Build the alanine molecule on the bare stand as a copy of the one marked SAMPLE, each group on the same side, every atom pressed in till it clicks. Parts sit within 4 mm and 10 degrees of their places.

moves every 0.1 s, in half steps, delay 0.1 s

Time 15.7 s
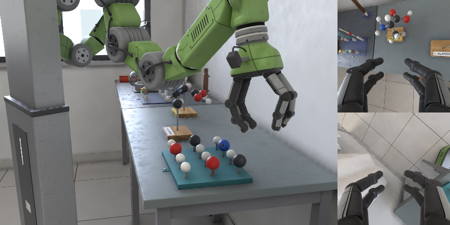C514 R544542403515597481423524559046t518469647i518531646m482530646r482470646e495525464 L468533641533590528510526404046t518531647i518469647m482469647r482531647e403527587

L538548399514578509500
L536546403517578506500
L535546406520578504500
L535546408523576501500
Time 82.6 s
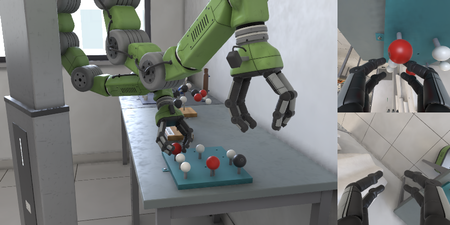C514 R544542403515597481423524559046t518469647i518531646m482530646r482470646e495525464 L506592501525572435594499535033t518525647i518475646m482475646r482525647e419547571

L499500502
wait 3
L500506494t500495500i500504500m500503500r500496500
L501514485t500494500i500505500m500505500r500495500
L502520482t500494500r500495500
L504518482t500494500i500505500m500505500r500495500
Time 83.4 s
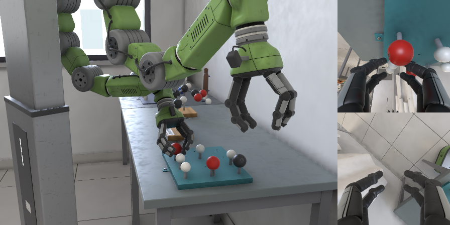C514 R544542403515597481423524559046t518469647i518531646m482530646r482470646e495525464 L507595499525572435594499535025t518520647i518479646m482478646r482521647e420547570

L502516486t500494500i500505500m500504500r500495500
L501510490t500494500i500505500m500505500r500495500
Lt500494500i500505500m500505500r500495500
Lt500494500i500505500m500505500r500495500
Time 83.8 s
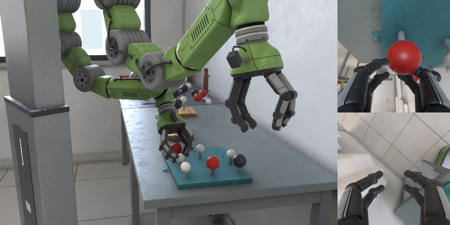C514 R545542403515597481423524559046t518469647i518531646m482530646r482470646e495525464 L508598496525572435594499535012t518512647i518484646m482484646r482516647e422547569

Lt500494500i500505500m500505500r500495500
Lt500494500i500505500m500505500r500494500
Li500505500m500499500r500494500
Li500506500r500494500
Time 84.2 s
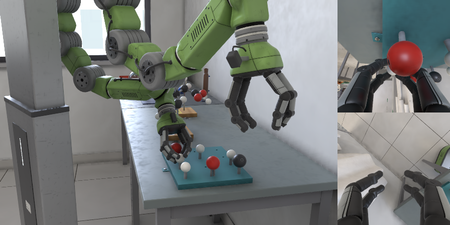C514 R544542403515597481423524559046t518469647i518531646m482530646r482470646e495525464 L507598496525572435594499535002t518507648i518489647m482487647r482511647e421547569

Li500506499r500494499
Lt500492496i500510495m500511496r500489495
Lt500479488i500528483m500530485r500471483
Lt500469478i500542468m500544470r500458467
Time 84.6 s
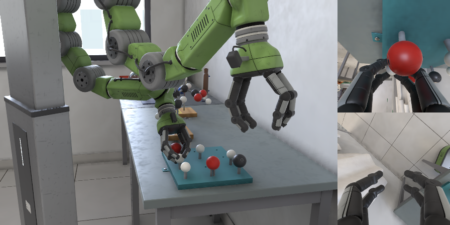C514 R544542403515597481423524559046t518469647i518531646m482530646r482470646e495525464 L507598496525572435594499535000t519504647i518491647m482487646r482507647e421547569

Lt499468475i500546462m500543466r500457462
Lm500541468r500458464
L499496502t499474481i500541470m500535475r500463471
L499480502
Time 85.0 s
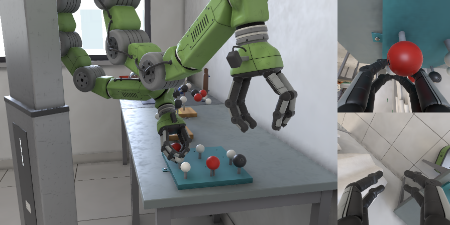C514 R544542403515597481423524559046t518469647i518531646m482530646r482470646e495525464 L507598496525572435594499535000t520501645i518491646m482493644r482503645e421547569

L499460502t498479486i500535477m500529482r500469478
L497444503496498499500
L495432509492494497500
L488420530489480503500t499477485i500537475m500531480r500467476
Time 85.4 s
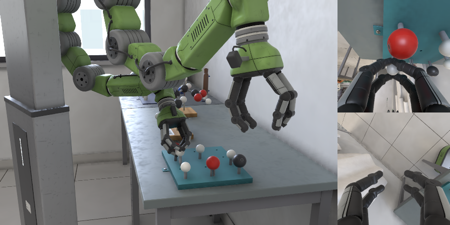C514 R545542403515597481423524559046t518469647i518531646m482530646r482470646e495525464 L507589497527570434593499536000t520501645i518491646m482493644r482503645e419546570

L480408554482464509500t499474482i500541470m500535475r500463471
L469414576479450520500t498471478i500544465m500539470r500460466
L464426591475442530500t498470477i500546463m500540468r500458464
L464442596475438536500
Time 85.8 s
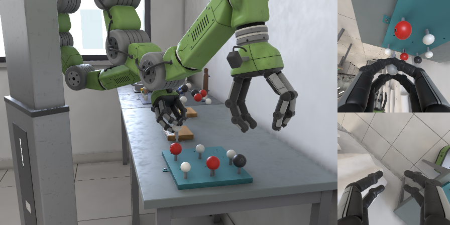C514 R544542403515597481423524559046t518469647i518531646m482530646r482470646e495525464 L503571509539565435578514561000t520501645i518491646m482494644r482503645e406546577

L467456592474436540500
L469466589474436540500
L470474585474436540500
L469480582474436540500
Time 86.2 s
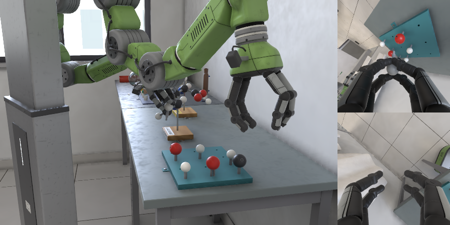C514 R544542403515597481423524559046t518469647i518531646m482530646r482470646e495525464 L496561529549566444536544583000t520501645i518491646m482494644r482503645e393543581

L471482581473434537500
L472486579473432537500
L472490577474434535500
L475492576472432533500
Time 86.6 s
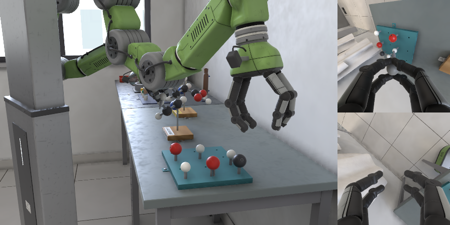C514 R544542403515597481423524559046t518469647i518531646m482530646r482470646e495525464 L491558546555571455481563576000t520501645i518491646m482494644r482503645e383539582

L477494577472430533500e473488493
L477496577473430531500e482498492
L479496577472430527500e487504489
Re501498498 L484494581473428523500e491506489
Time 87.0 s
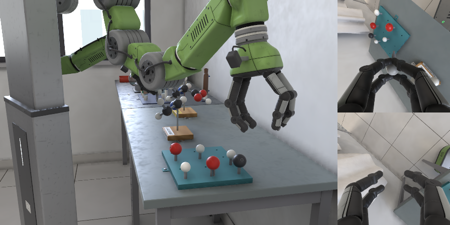C514 R544542403515597481423524559046t518469647i518531646m482530646r482470646e495525464 L486557562557576468436565541000t520501645i518491646m482494644r482503645e378537580

L488492582472426520500
L489496585473426518500
L488502587473426517500
L488508587474426515500
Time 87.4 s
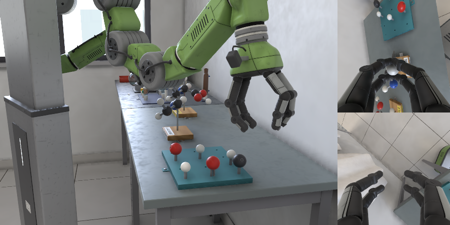C514 R544542403515597481423524559046t518469647i518531646m482530646r482470646e495525464 L483555580559579483419558488000t520501645i518491646m482494644r482503645e377536576

L486514588475424513500
L484526587474424515500
L484538587472426514500
L492558582472430514500
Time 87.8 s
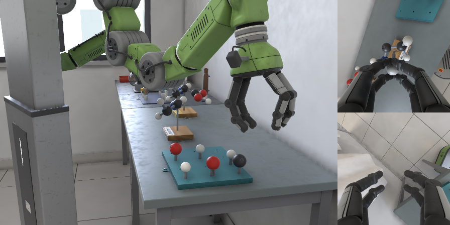C514 R544542403515597481423524559046t518469647i518531646m482530646r482470646e495525464 L481559598555583499435542437000t520501645i518491646m482494644r482503645e379534574

L501572572472436514500
L520562547480460510500
L532542523491484503500
L530526506497496501500
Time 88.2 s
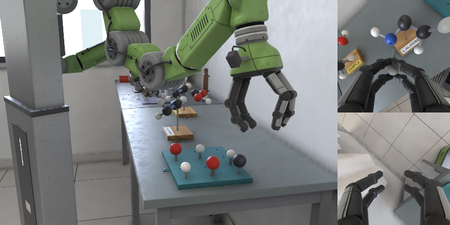C514 R544542403515597481423524559046t518469647i518531646m482530646r482470646e495525464 L483572611548588502460524412000t520501645i518491646m482494644r482503645e387535576

L520514498498500499500
L511506497t498472480i500543467m500537472r500461468
L504502499t498477485i500537475m500531480r500467476
L502500501t498479486i500535477m500529482r500469478
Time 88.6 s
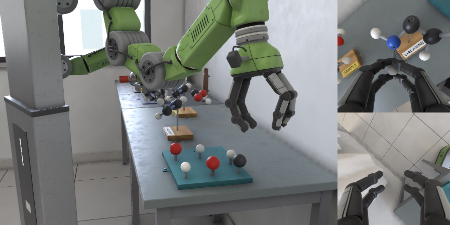C514 R544542403515597481423524559046t518469647i518531646m482530646r482470646e495525464 L487575611547588502460523411000t520501645i518491646m482494644r482503645e389536577

hold
Lm500529481
hold
L498500499
L499502497501496498500
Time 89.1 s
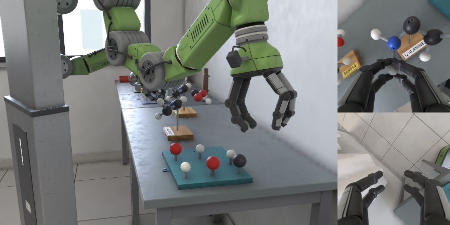C514 R544542403515597481423524559046t518469647i518531646m482530646r482470646e495525464 L487575611548588502460523411000t520501645i518491646m482493644r482503645e389536578

L501504496501494496500
L504504495501494496500
L508502496
L509502499
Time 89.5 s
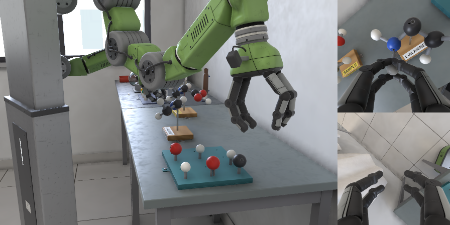C514 R544542403515597481423524559046t518469647i518531646m482530646r482470646e495525464 L488576610549587504464524410000t520501645i518491646m482493644r482503645e388536577

L509504499
L508504496
L508504496
L507504498
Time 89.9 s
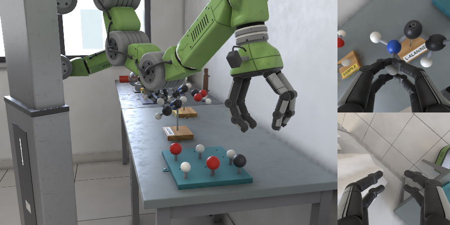C514 R544542403515597481423524559046t518469647i518531646m482530646r482470646e495525464 L491577609549587504464524410000t520501645i518491646m482493644r482503645e390537578

L507502498
L508502496t499477485i500537475m500531480r500467476
L511504497t499474482i500541470m500535475r500463471
L514504496t499471478i500544465m500538470r500460466
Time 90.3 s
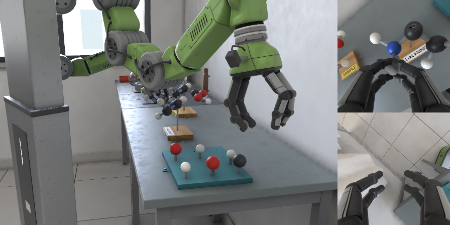C514 R544541403516597481423524559046t518469647i518531646m482530646r482470646e495525464 L491577609549587505464525410000t520501645i518491646m482493644r482503645e391537579

L516506495t498470477i500546463m500540468r500458464
L519506494
L502500501500500500500m500540469
hold
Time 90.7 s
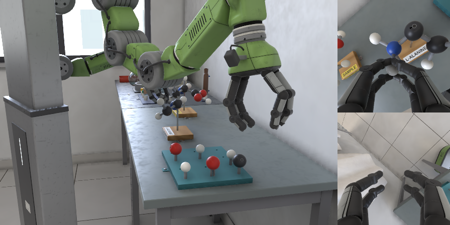C514 R544541403516597481423524559046t518469647i518531646m482530646r482470646e495525464 L491577609549587505464525410000t520500644i518491646m482494644r482503645e391537579

hold
hold
hold
hold
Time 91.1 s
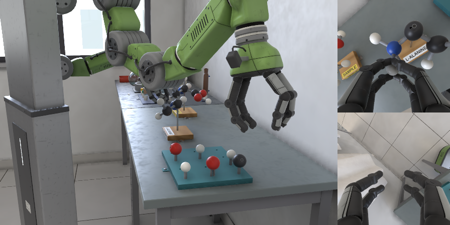C514 R544542403515597481423524559046t518469647i518531646m482530646r482470646e495525464 L491577609549587505464525410000t520500644i518491646m482494644r482503645e391537579

L500498500498502499500
L496496501
hold
hold
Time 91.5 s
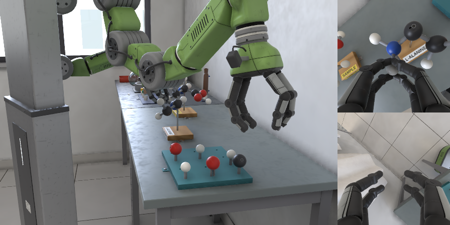C514 R545542403515597481423524559046t518469647i518531646m482530646r482470646e495525464 L491577609549587504464524410000t520500644i518491646m482494644r482503645e390537578

hold
R496504513 Lt498472479i500545464m500539470r500459466
R498514527504500499500 Lt498484488i500533477m500527482r500472479
R499522540509500499500 Lt499509499i500504495m500500498r500501497
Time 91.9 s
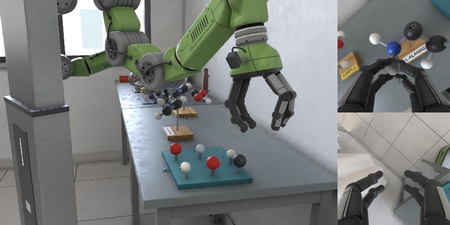C514 R545543406515597482423523559046t518469647i518531646m482530646r482470646e494526466 L491577609549587504464524410000t520501644i518491646m482494644r482503645e390537578

R501528549513502498500 Lt499524502i500481500m500478502r500525501
R501538566522502499500 Lt499527503i500475501m500473503r500528502
R501546580532502498500 L494494500t499526502i500473501m500471503r500530502
R501554591540502499500 L487486500t499511500i500487500m500487501r500513500
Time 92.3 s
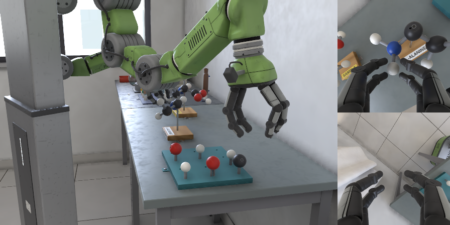C514 R545551420516599496424515563046t518469647i518531646m482530646r482470646e490527472 L491576609549587504464524410042t519528647i518471646m482470646r482529646e390537578

R503560598547504497500 L483470501501500498500t500503500i500498500m500498500r500502500
R505562601552504496500 L489454501505502497500
R505562599554504497500 L502442501512504496500t500499500m500503500
R505564599556504497500 L526436504518508496500
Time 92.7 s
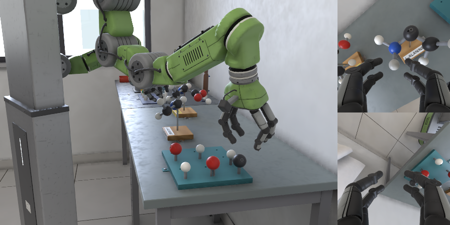C514 R547564442519594530426493567046t518469647i518531646m482530646r482470646e486527478 L489567609551586507463529412047t519532647i518468646m482468646r482532646e389535578

R505566599554504495500 L549436506520510496500
R505568599552504496500 L554444507518508497500
R507568599547504497500 L546458509512506496500
R507566595541502497500 L534470507508504496500
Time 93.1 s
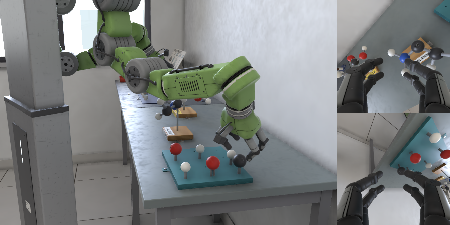C514 R548578463521576561427470562046t518469647i518531646m482530646r482470646e483532482 L500556610554583514459541418047t518531646i518469646m482469646r482531646e398533581

R506562584531502495500 L522476505504502495500
R505550563520502496500 L510486501
R505536542511502497500
R503522524
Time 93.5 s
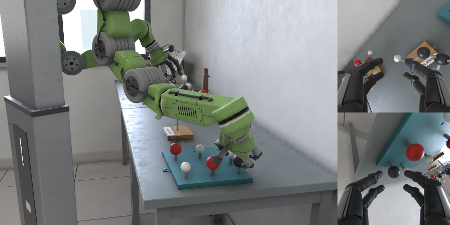C514 R550589478523565573427462557046t518469647i518531646m482530646r482470646e481539486 L503553611555582515459543420047t518531646i518469646m482469646r482531646e401533582

R502514513
R499508508
R500504506
hold
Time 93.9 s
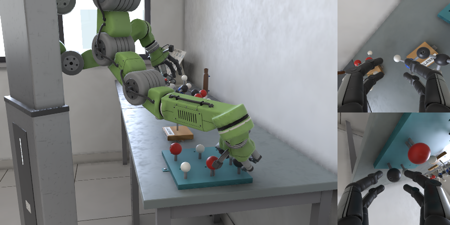C514 R551591480524564573427462557046t518469647i518531646m482530646r482470646e481540487 L503553611555582515459543420047t518531646i518469646m482469646r482531646e401533582

hold
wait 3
R496496501 L496498501
R495496503
hold
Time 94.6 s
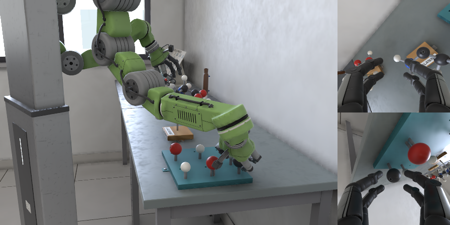C514 R550591480524564573427462557046t518469647i518531646m482530646r482470646e480540487 L503553611556582515459543420047t518531646i518469646m482469646r482531646e401533582

hold
hold
R502506507t500505500i500496501m500496501r500504501
R505514516
R506518521t500505500i500495500m500495500r500505500
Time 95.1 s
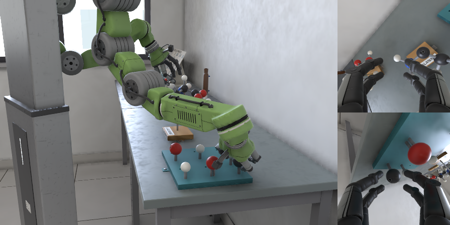C514 R551593482523564573427462557040t518472647i518529647m482528647r482472647e480541488 L503553611556582515459543420047t518531646i518469646m482469646r482531646e401533582

R506516521t500505500i500494500m500494500r500506500 L497500501
R504514518t500505500i500494500m500494500r500506500
R502508513t500505500i500494500m500495500r500505500
R497504508t500505500i500494500m500495500r500506500
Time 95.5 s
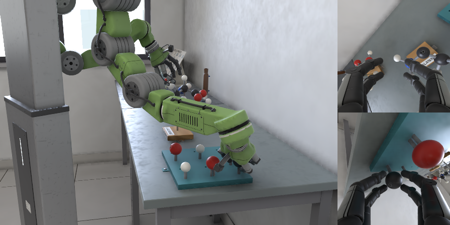C514 R553596485523564573427462557029t518478647i518523647m482522647r482478647e480542489 L503553611555582515459543420047t518531646i518469646m482469646r482531646e401533582

Rt500505500i500494500m500494500r500506500
Rt500505500i500494500m500499500r500501500
Rt500507497i500489496m500488496r500511496
Rt500520490i500470484m500469484r500530484
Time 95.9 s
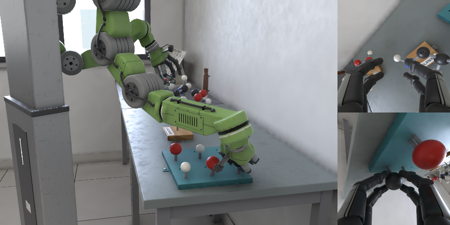C514 R552596486524564573427462557021t518482647i518519648m482521647r482480647e480543489 L503553611556582515459543420047t518531646i518469646m482469646r482531646e401533582

Rt500525487i500463479m500462479r500537479
Ri500466480m500465480
Ri500467481m500466481r500535481
Ri500467482
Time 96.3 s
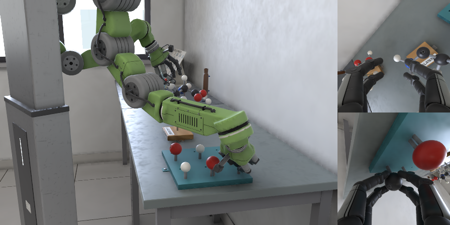C514 R552596486524564573427462557016t519484645i518516645m482517646r482482646e480543489 L503553611556582515459543420047t518531646i518469646m482469646r482531646e401533582

Rm500466482
R497494501
R497478501
R499460502
R499444502501500503500
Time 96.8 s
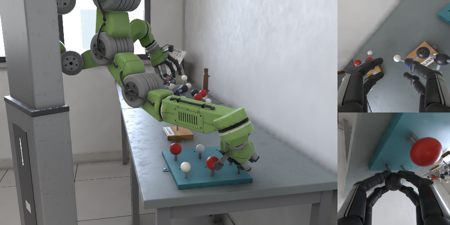C514 R553592486524564573427462557016t519484645i518516646m482517646r482482646e479542490 L503553611555582515459543420047t518531646i518469646m482469646r482531646e401533582

R497432508501502509500
R499416529501504522500t499525487i500463478m500462478r500539477
R499408554503506537500t498528484i500459473m500458473r500543472
R498420583505508550500t498529482i500457469m500455468r500547467
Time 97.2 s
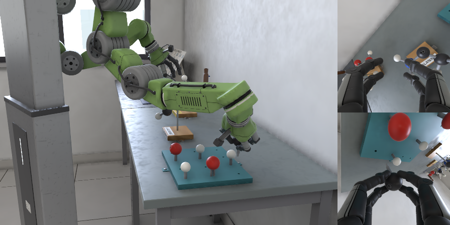C514 R552576492516567572436451560011t520488644i518515645m482517645r482482645e480534492 L503553611555582515459543420047t518531646i518469646m482469646r482531646e401533582

R496440608506510559500t497527483
R495462623507510568500r501546469
R494482627508512572500t497526484i501457470m501455469r501546469
R491500628507514576500
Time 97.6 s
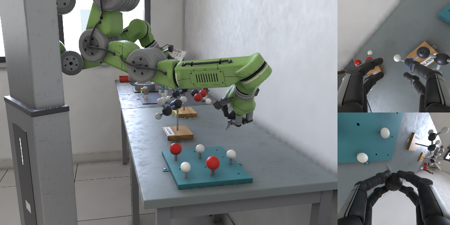C514 R551567516491566574470427561010t520488644i518514645m482517645r482482645e485523497 L503553611556582515459543419047t518531646i518469646m482469646r482531646e401533582

R490512625506514578500
R488520625506514578500e558490523
R486528624506514578500
R481536622507516576500
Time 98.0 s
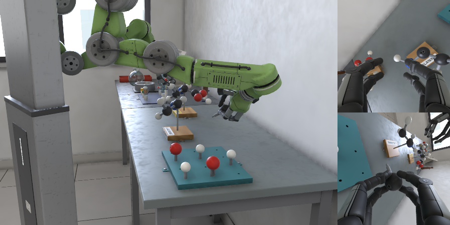C514 R548571543464550579521422559010t520488644i518514645m482517645r482482645e496520502 L503553611556582515459543420047t518531646i518469646m482469646r482531646e401533582

R475542620505516573500
R467546618505514569500
R458546615505514563500
R444542606503512554500i501458470m501455469r501546468
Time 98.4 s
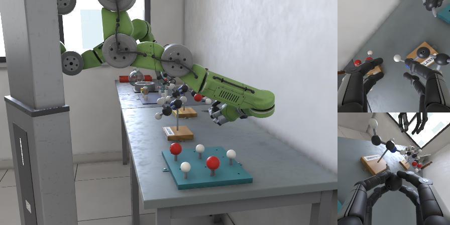C514 R542580568452526584562442553010t520488644i518514645m482517645r482482645e505525510 L503553611556582515459543420047t518531646i518469646m482469646r482531646e400533582

R434536592503510543500i501458470m501455469r501546468
R438520566502508526500i501458470m501455469r501546468
R447506539500504513500i501458470m501455469r501546468
R464496520t497526485i502458470m502455469r501546468
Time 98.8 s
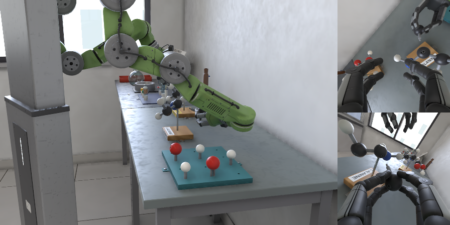C514 R530584583451514586575456550010t520488644i518514645m482517645r482482645e499530515 L503553611556582515459543419047t518531646i518469646m482469646r482531646e400533582

R479496508t497524487i502460474m502458473r502544472
R489496503t497518491i502467481m502465480r502537479
R491498501t497517492i502469483m502466481r502535481
Ri502469483m502465481r502535481
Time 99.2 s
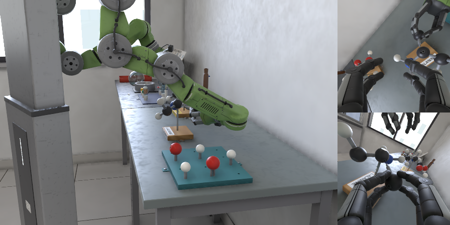C514 R527584584452514586575457549011t520487645i518515645m482517645r482482646e496530515 L503553611556582515459543419047t518531646i518469646m482469646r482531646e401533582

Ri502469482m502465480r502537479
Ri502469483m502466481r502537479
Ri502469483m502466481r502537479
Ri502469483m502466481r502537479
R497498501504496501500i502469483m502466481r502537479
R497498501505492504500i503469483m502465481r502537479
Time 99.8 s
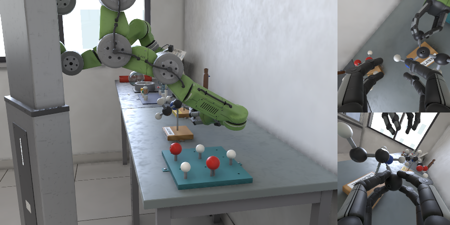C514 R526584584451514586575457549012t520487645i518515645m482517645r482482646e497530515 L503553611556582515459543419047t518531646i518469646m482469646r482531646e401533582

R497498501505488504500i503469483m503465481r503537479
R496498501505488504500i503469483m503465481r503537479e520510509 Le500498500
R493496502i503469483m503466481r503537479
R489494503i503469483m503465481r503537479e487512500
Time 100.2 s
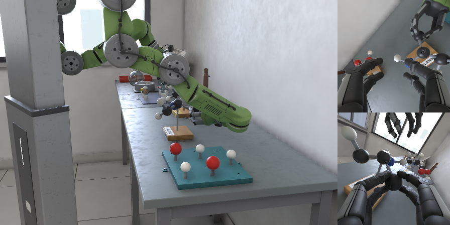C514 R526584584444509583573457553012t520487645i518515645m482517645r482482646e501531517 L503553611555582515459543419047t518531646i518469646m482469646r482531646e400533582

R487492502i503469483m503465481r503537479e482510498
R485496501i503469483m503465481r503537479e482512498 Le502498501
R489496503i503469483m503465481r503537479e485510499 Le500496500
R488496504i503469483m503465481r503537479e485510499 Le500496500
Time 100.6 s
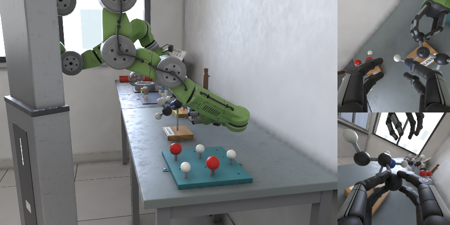C514 R524583585444509583573457554012t520487645i518515645m482517645r482482646e497533516 L503553611556582515459543420047t518531646i518469646m482469646r482531646e400532582

R489494503i503469482m503465480r503537478e485510499 Le500496500
R491494503i503469482m503465480r503537478
R489496503t497519490i503467481m503463478r503538478e496500501 Le502506501
R486494504t497523488i503463477m503459474r503542474
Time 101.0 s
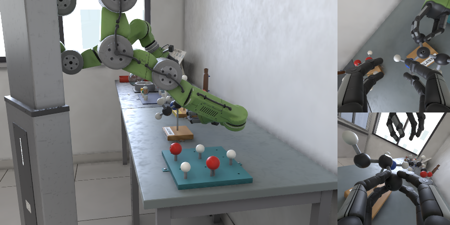C514 R523582585445509583573457553012t520487645i518515645m482517645r482482645e495534516 L503553611555582515459543419047t518531646i518469646m482469646r482531646e400532582

R484494505t497526486i503459473m503456470r503545470
R481494506t497527484i503458471m503454468r503546468
R481492506i503458470m503455468r503546467
R496496501t499528482m500455469r500546469
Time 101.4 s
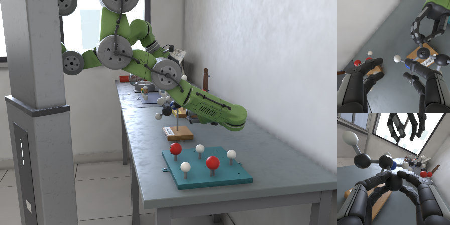C514 R522582585445509583573457553010t520488644i518515645m482517645r482483645e493534515 L504553611555582515459543420047t518531646i518469646m482469646r482531646e400533582

R496498501
R493496502
hold
Rt497526484i500457470
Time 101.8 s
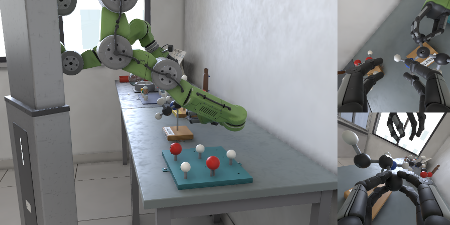C514 R522582585445509583573456553009t521489643i518514645m482517645r482483645e494534516 L503553611556582515459543419047t518531646i518469646m482469646r482531646e400533582

hold
R495498503
R500498500
R503500499e508504503
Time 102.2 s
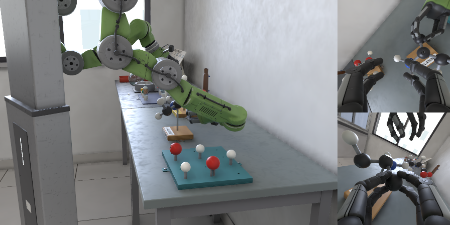C514 R522582585444509583573456553009t520489644i518514645m482517645r482483645e495534516 L503553611555582515459543420047t518531646i518469646m482469646r482531646e400533582

Re504506501
hold
hold
hold
